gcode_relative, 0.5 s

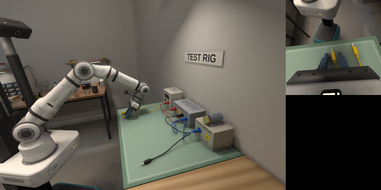R 467 310 16, -57 -22 -79, -35 94 -1, 32. Camera 760 -465 442, -19 92 -33, 98 17 -9

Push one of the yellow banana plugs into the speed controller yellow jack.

G91 G1 X0.0 Y-0.1 Z-0.6 A0.0 B0.0 C0.0 S0.2
